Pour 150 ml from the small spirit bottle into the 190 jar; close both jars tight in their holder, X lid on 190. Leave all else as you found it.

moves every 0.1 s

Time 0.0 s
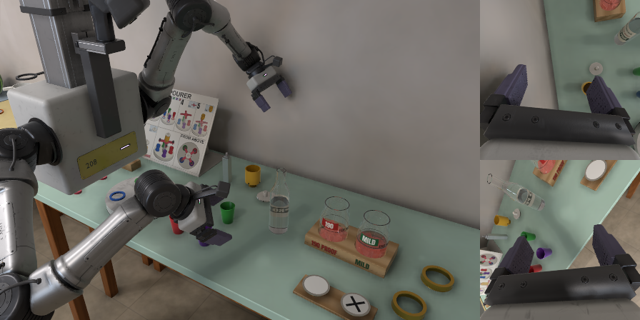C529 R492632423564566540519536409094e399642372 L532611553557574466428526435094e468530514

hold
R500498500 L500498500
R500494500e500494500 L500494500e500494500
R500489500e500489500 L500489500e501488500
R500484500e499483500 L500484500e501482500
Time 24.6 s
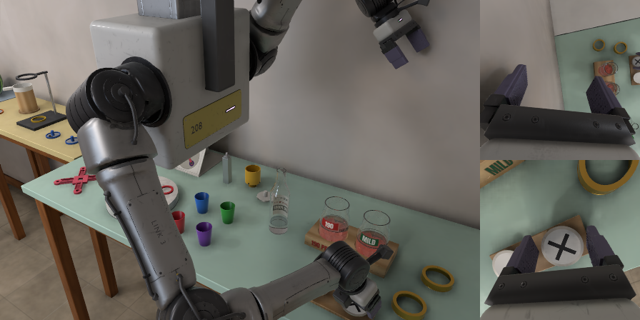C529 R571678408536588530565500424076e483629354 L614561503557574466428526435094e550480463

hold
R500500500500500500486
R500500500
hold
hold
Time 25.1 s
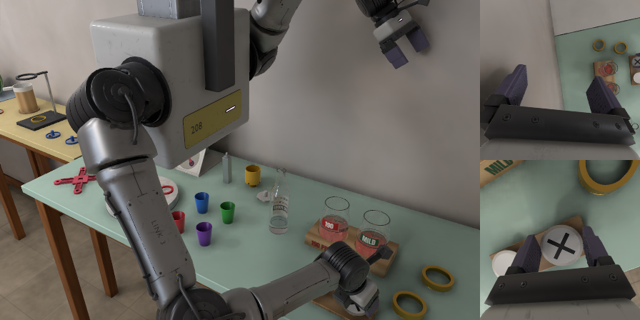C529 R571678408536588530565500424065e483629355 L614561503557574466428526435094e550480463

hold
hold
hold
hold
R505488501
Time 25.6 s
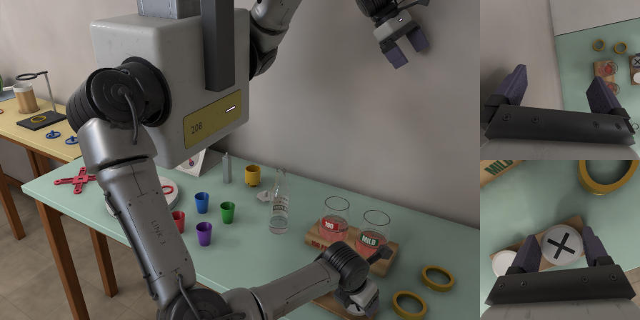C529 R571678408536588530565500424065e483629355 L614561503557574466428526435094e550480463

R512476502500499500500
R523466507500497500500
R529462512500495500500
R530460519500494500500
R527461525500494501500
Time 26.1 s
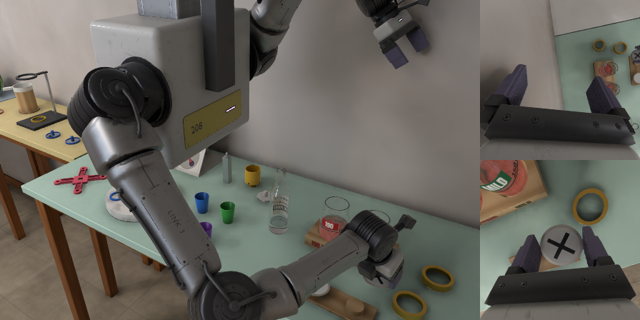C529 R584660414533588533570500429065e496622356 L614561503557574466428526435094e550480463

R520463533500495500500
R513466539500495500500
R502471544500494500500
R493475547500493500500
R483481547500493500500e510501521
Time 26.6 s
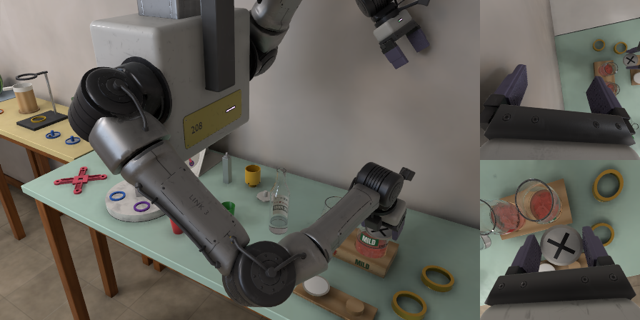C529 R586644436530589536577500437065e510616366 L614561503557574466428526435094e550480463

R475485546500493500500e505505519
R468489542500494500500e500508515
R463492537501494500500
R462495530501494500500
R466497523500494500500
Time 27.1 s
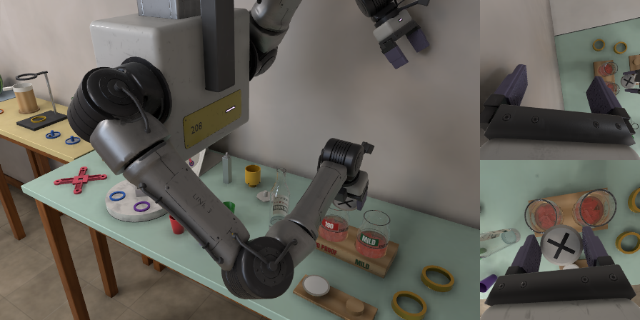C529 R568639455526588539584500446065e510620373 L614561503557574466428526435094e550480463

R480498512
R493500504
hold
hold
hold
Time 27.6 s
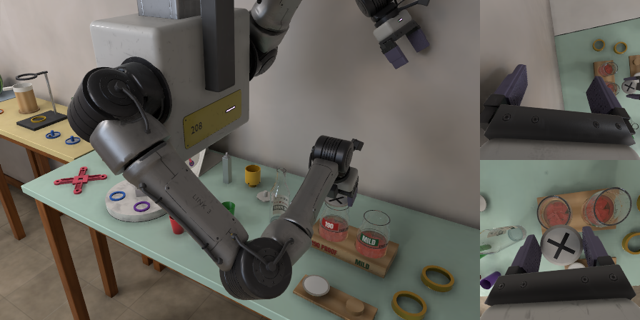C529 R565639457525588540585500447065e509621374 L614561503557574466428526435094e550480463

hold
R501499499
hold
hold
hold
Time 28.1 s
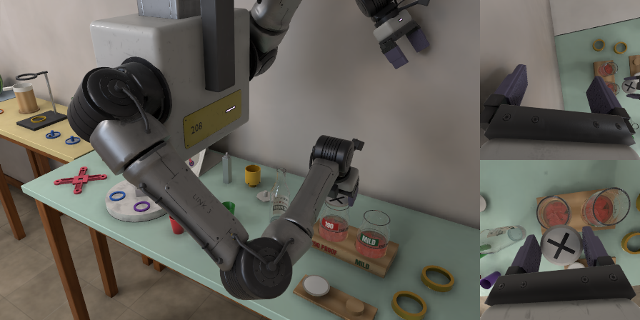C529 R565639457525588540585500447065e509621374 L614561503557574466428526435094e550480463

R504506510
R508512520
R509515527
R509516525
R507518519
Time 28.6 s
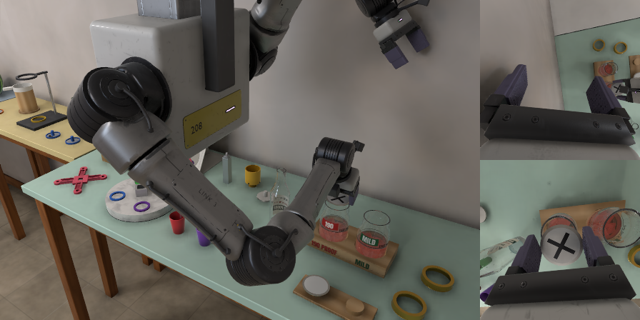C529 R569645467525589539585500447065e511621382 L614561503557574466428526435094e550480463

R504519512500500500511
R501513505
R501505501
hold
hold
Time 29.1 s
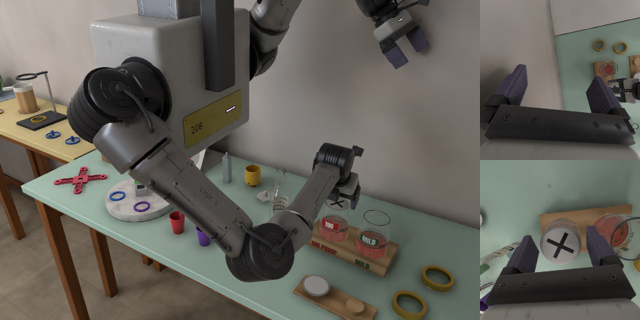C529 R570650469525589539585500447076e511622386 L614561503557574466428526435094e550480463

hold
R498485496500502500504
R496473490500504500500
R490482474500506500500e490503479
R482502458500507500500e476511467
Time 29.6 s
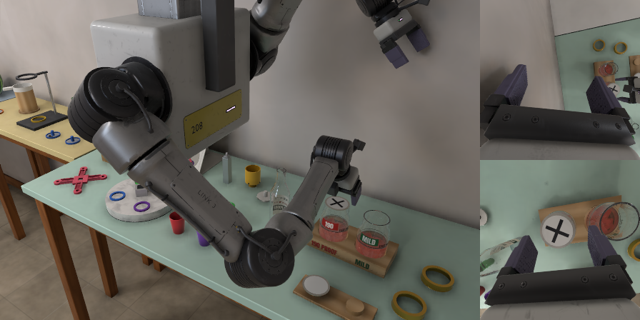C529 R567643462527588538581500442080e511622381 L615560503557574466428526435094e550480463

R477518451500508501500e466515461
R479524451500508501500e463514462
R481529454500508500500
R480530454500508500500
R480530454500508500500
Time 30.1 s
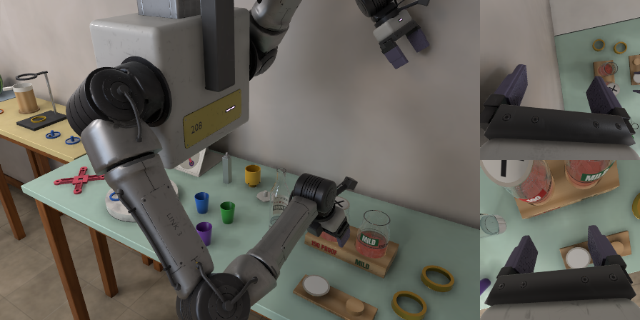C529 R556656437532588534572500431080e491629362 L614561503557574466428526435094e551480463

R481529455500508500500
R482524459500507500500
R485519465500506500500
R491510479500504500500
hold
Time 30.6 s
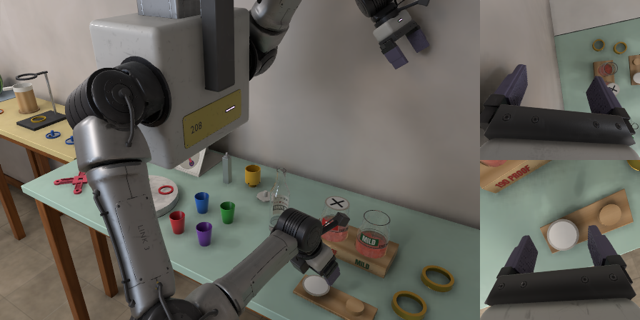C529 R549666420536588530564500424080e473630350 L614561503557574466428526435094e551480463

hold
hold
R503514502500500500496
R506526504
R505531505
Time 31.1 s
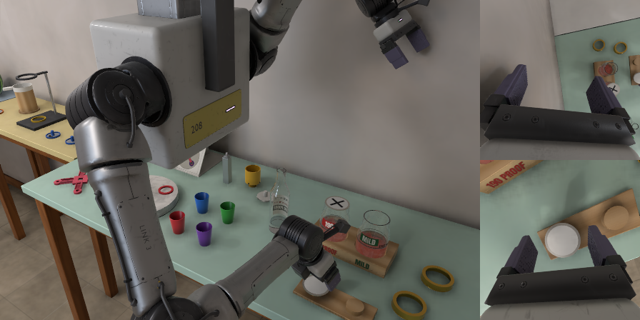C529 R550673421536588531564501423080e473631352 L614561503557574466428526435094e551480463

R503526503
R501516501
hold
R501500500
R500500500500500500486
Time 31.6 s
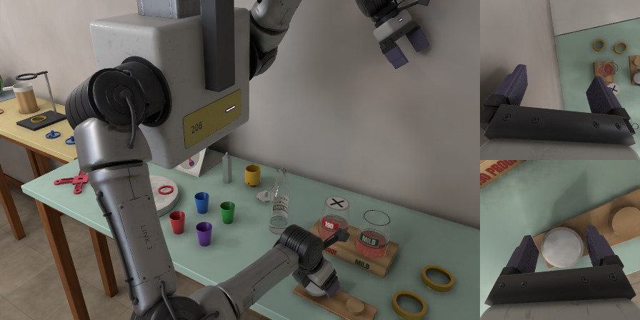C529 R551678422536588530564500423072e473633354 L614561503557574466428526435094e551480463

R500500500
hold
hold
hold
hold
